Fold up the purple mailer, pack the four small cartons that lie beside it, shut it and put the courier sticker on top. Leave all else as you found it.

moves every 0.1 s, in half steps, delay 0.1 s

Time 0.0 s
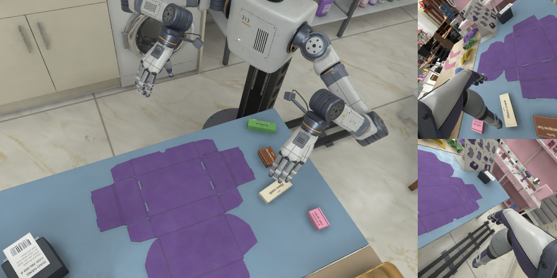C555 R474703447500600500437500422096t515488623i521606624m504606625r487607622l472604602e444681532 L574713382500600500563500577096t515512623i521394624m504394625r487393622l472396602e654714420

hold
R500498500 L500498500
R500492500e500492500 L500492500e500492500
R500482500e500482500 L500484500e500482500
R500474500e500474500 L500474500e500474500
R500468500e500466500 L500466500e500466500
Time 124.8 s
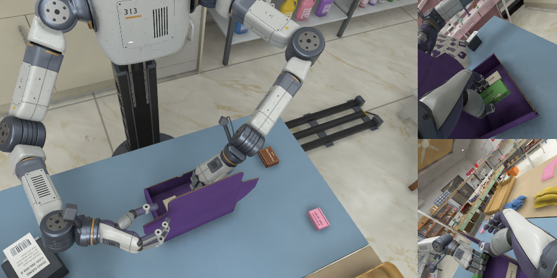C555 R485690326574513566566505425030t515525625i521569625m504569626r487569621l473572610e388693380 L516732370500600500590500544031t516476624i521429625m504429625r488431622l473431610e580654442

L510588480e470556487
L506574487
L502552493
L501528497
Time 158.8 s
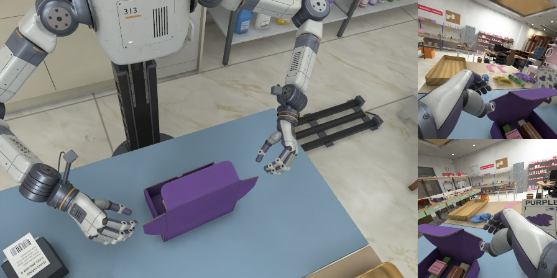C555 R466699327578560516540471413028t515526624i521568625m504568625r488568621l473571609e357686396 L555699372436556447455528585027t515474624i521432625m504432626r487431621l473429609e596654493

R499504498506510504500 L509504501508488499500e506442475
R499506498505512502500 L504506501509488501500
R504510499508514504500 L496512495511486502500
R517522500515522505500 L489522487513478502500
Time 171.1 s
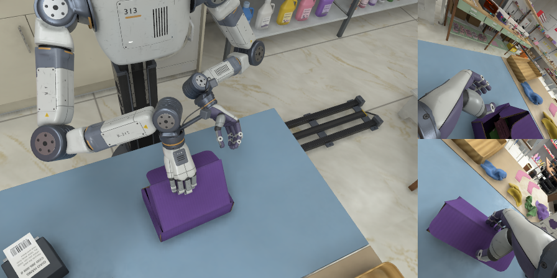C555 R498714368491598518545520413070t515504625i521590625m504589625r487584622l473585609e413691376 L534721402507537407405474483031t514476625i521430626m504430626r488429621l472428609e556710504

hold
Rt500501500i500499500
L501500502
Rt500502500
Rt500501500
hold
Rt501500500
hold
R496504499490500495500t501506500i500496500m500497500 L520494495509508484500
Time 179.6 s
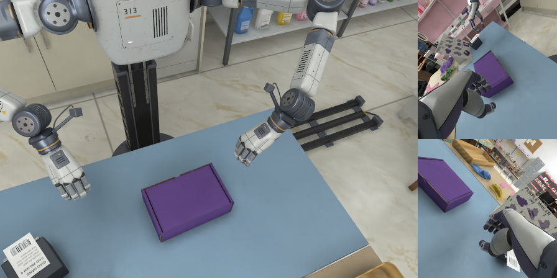C555 R422716357505600494568492427026t515528624i521568625m504571625r487570621l473572609e334639404 L547712389500600500590500544032t514476625i521430626m504429626r488429621l472427609e594630467

R394482470499488498500t499497501i500499500m500499500l500498500
R390488461489490487500t499496501r500498500l500498500
R386496447476494475500t500505499i500496500m500499500l500498500e519430506
R401508448464498464500t500499500i500501500m500501500e499496504
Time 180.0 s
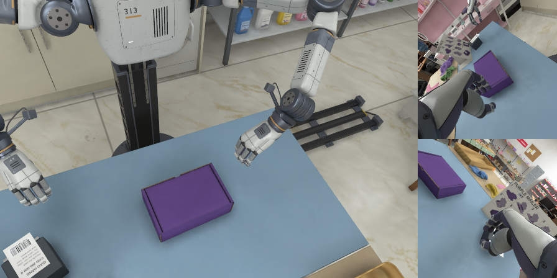C555 R400713350511599489572485432023t515530624i521566625m504569625r487567621l472569609e334615412 L547712389500600500590500544032t514476625i521430626m504429626r488429621l472427609e594630467

R425518450457500458500t501504499i500498499m500499500e485550499
R447528453453502453500t500497501i500501500m500501500
R463532456455504452500t500503500i500497500m500499500
R473542454455506450500t501508498i500495499m500498499
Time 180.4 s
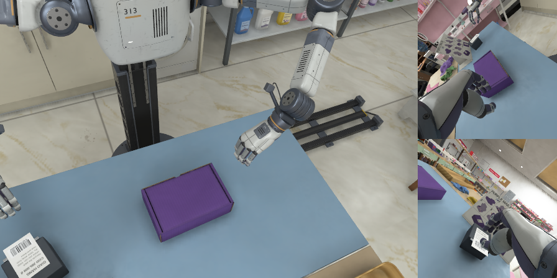C555 R386716338538584462561446443021t515531624i521565625m504569625r487566621l472568609e333620412 L547712389500600500590500544032t514476625i521430626m504429626r488429621l472427609e594630467

R478552455455506452500t501511497i500494499m500497500
R483570464462506460500t499493501i500504501
R489582476473504471500
R500584487486502484500i500505501
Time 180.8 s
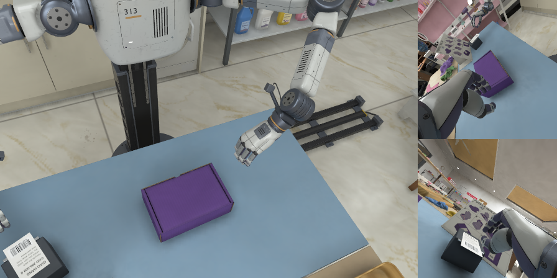C555 R381726329557556440539417460016t515534623i521563625m504566625r487566621l472568609e335646404 L547712389500600500590500544032t514476625i521430626m504429626r488429621l472427609e594630467

R506578498
R509554501499500498500
hold
hold
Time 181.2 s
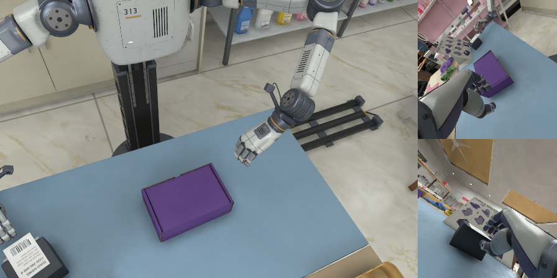C555 R381739328560550437535413464024t514528624i521566625m504566625r487566621l472568609e341664401 L547712389500600500590500544032t514476625i521430626m504429626r488429621l472427609e594630467

R500500500
hold
R504500494t501502500i500499500m500501500
R517500483t501506499i500497499m500499500
R528500471t501501500i500499500m500501500r500499500l500499500
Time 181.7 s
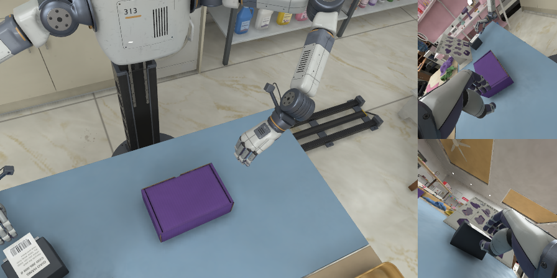C555 R381739328560550437535413464023t515528624i521565625m504566625r487566621l472568609e341665401 L547712389500600500590500544032t514476625i521430626m504429626r488429621l472427609e594630467

R531500468t500503499i500498499m500499500
R525500474t500502501i500497501m500496501r500496500l500495500
R514500486r500496500l500495500
Rt500502501i500497501m500495500r500496500l500494500
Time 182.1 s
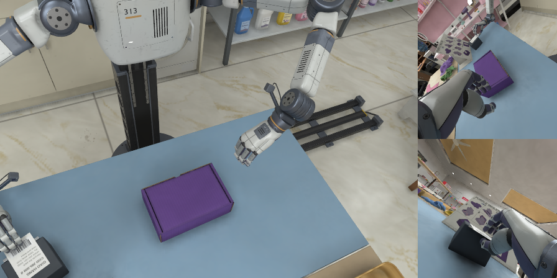C555 R387739322560550437535413464017t515532624i521563625m504565625r487565621l472567609e343667399 L547712389500600500590500544032t514476625i521430626m504429626r488429621l472427609e594630467

Rt500504500i500494500m500494500r500496500l500494500
Rt500505500i500493500m500494500r500496500l500494500
Rt500505500i500493500m500495500r500496500l500494500
Rt500505500i500494500m500494500r500496500l500494500
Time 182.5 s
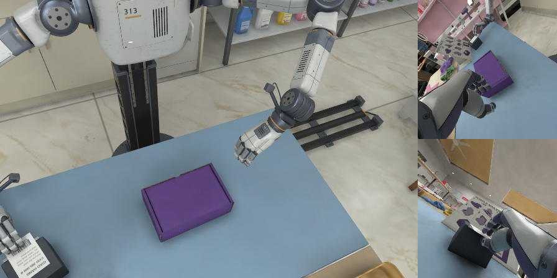C555 R387739322560550437535413464007t515536625i521557626m504558626r487559621l472559610e343667399 L547712389500600500590500544032t514476625i521430626m504429626r488429621l472427609e594630467

Rt500505500i500497499m500494500r500496500
Rt500503499i500495498m500499499r500491500l500495500
Rt500507497i499493497m500499498
Rt501511496i499491497m500498498
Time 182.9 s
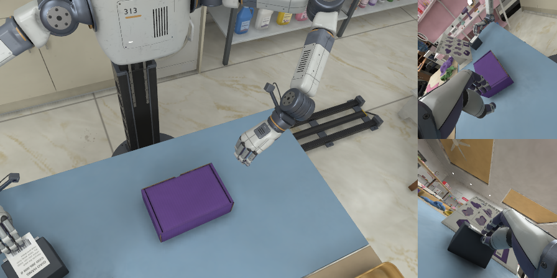C555 R387739322560550437535413464001t515538625i521554626m504554626r487553622l472552610e343667399 L547712389500600500590500544032t514476625i521430626m504429626r488429621l472427609e594630467

Rt501512495m500497498r501498499
Rr501497499
Rt501511496i499491497l500499500
R498496501
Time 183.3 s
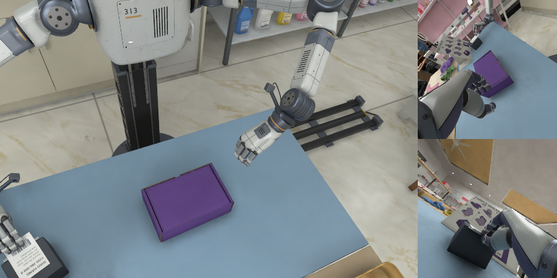C555 R387738322560550437535413464000t515540624i521553626m504554625r487551622l472550610e343667399 L547712389500600500590500544032t514476625i521430626m504429626r488429621l472427609e594630467

R498478501m500498500
R498458501
R498436501
R501420502
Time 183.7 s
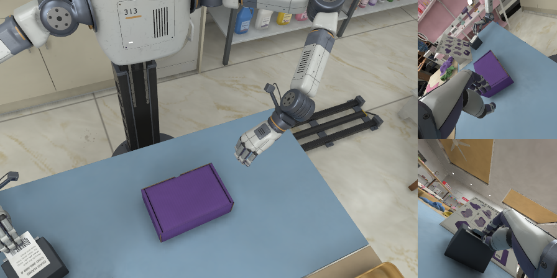C555 R387735322560550437535413464000t515541624i521552626m504553625r488549622l472549610e341663399 L547712389500600500590500544032t514476625i521430626m504429626r488429621l472427609e594630467

R505406502
R522410507500502500500
R553430517500504500500
R585454529499506498500
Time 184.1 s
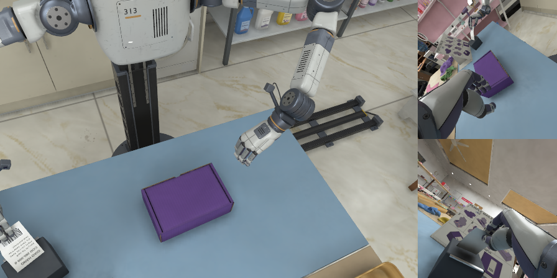C555 R389717323559550437535414463000t515541623i521551626m504554625r488548621l472549610e336648402 L547712389500600500590500544032t514476625i521430626m504429626r488429621l472427609e594630467

R605478539499506498500
R615492542500508500500
R617498541500508500500t502509497i500493497m500497498
R617498543500508500500
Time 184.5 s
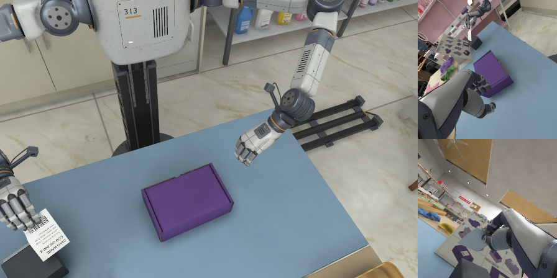C555 R405711329557550434533413462000t515541623i521551626m504554625r488548621l472549610e335645403 L547712389500600500590500544032t514476625i521430626m504429626r488429621l472427609e594630467

R617498541500508500500e522552477
R617498543500508500500
R617498541500508500500
R617502543500508500500
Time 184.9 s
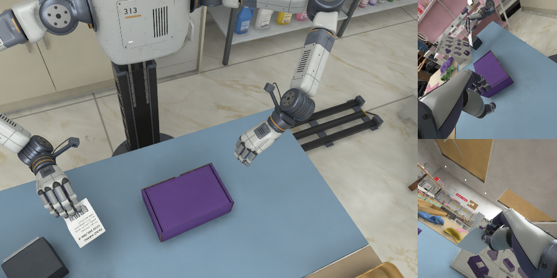C555 R432711338552550431530414460000t515541624i522551626m504553625r488548621l472549610e339655399 L547712389500600500590500544032t514476625i521430626m504429626r488429621l472427609e594630467

R615500542498508501500
R617500541498508501500
R617498541500510500500e580598474
R617496541500508500500
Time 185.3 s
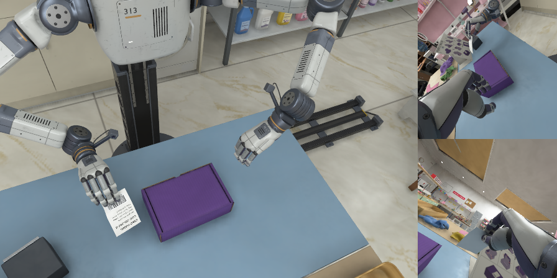C555 R455711347547550428528413458000t515541624i522551626m504553625r488548621l472549610e350674394 L547712389500600500590500544032t514476625i521430626m504429626r488429621l472427609e594630467

R617498543500508500500
R615500542500508500500
R615500542500508500500e621582499
R608506540500508500500e618570505
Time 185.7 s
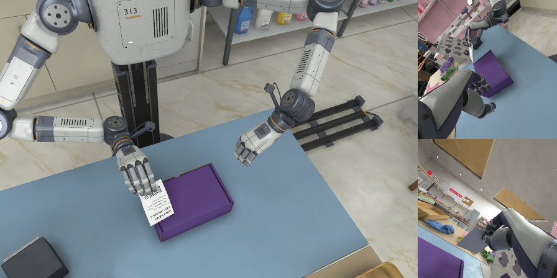C555 R479711355543550425525414456000t515541624i522551626m504553625r488548621l472549610e370694392 L547712389500600500590500544032t514476625i521430626m504429626r488429621l472427609e594630467

R590522532500506500500e600554513
R561532523500504500500e570538518
R529524511e536518511
hold
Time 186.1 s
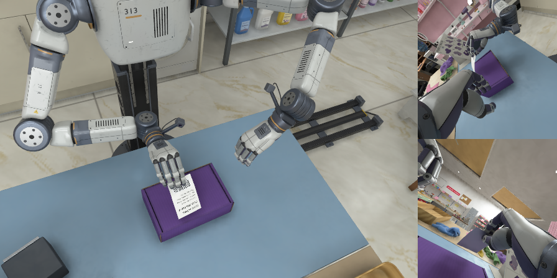C555 R497714362539550423523414455000t515541624i522551626m504553625r488548621l472549610e390705394 L547712389500600500590500544032t514476625i521430626m504429626r488429621l472427609e594630467

R498500501500500500500
hold
R500500500 L499502498
R500510500 L472508480
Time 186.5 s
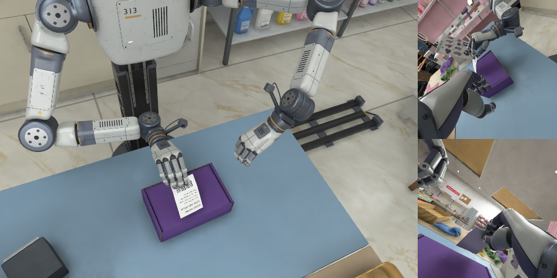C555 R498715362539550423522414455000t515541624i522551626m504553625r488548621l472549610e392706394 L547712389500600500590500544032t514476625i521430626m504429626r488429621l472427609e594630467

R499520498 L436514457e476496434
R498526501 L408518439e463494409
R496528501499500498500 L404518434499500498500e456498405
R494528508497500497500 L405520436e447500404
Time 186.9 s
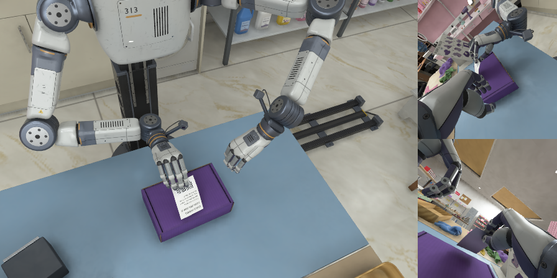C555 R498718362539550423523413455000t515541624i522551626m504553625r488548621l472549610e392707395 L536714382500600501590500544032t514476625i521430626m504429626r488429621l472427609e590630456

R493526517492500496500 L406520438e442502410
R491526522492500496500 L408518439e437508414
R490530520492500496500 L408518439e436514421
R491532516492500496500 L413526442e433524426
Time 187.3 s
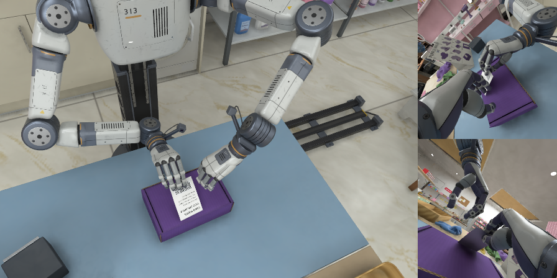C555 R497724365540546421521411459000t515541624i522551626m504553625r488548621l472549610e391709397 L517718369500600501590499544032t514476625i521430626m504429626r488429621l472427609e578631437

R493532515492500496500 L422536447e438528439
R492534513492500496500 L447548466e452538455
R494532513492500496500t502507498e502504506 L474554482e472540476
R497524510495500498500t501503499i499497499m500499499e505508507 L494542496
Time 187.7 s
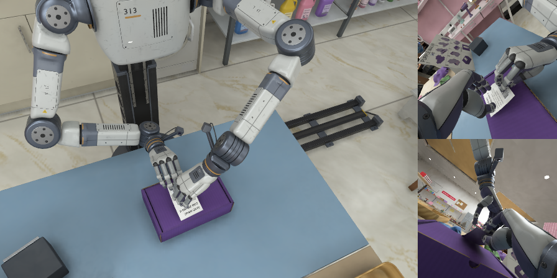C555 R495730368541541418518409463000t515541624i522552626m504553625r488548621l472549610e392710400 L502725358500600501590499544032t514476625i521430626m504429626r488429621l472427609e566636424

R501508504497500499500t500499500i500501500m500501500r500501500l500501500 L500518500
Rt500497500i500503500m500503500r500503500l500503500
Rt500495500i500505500m500505500r500505500l500505500
Rt500490500i500512500m500507500r500515501l499517501
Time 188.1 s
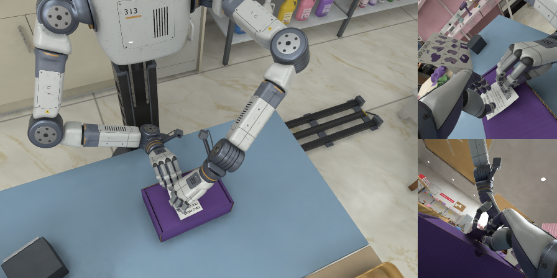C555 R495733369542538417517408466000t515540624i521552626m504554625r488549621l472550610e393711401 L501731358500600500590500544032t514476625i521430626m504429626r488429621l472427609e564640423

Rt500490501i500509500m500506501r500512500l500513500
Rt500491501i500505500
Rt500494500
L500510500
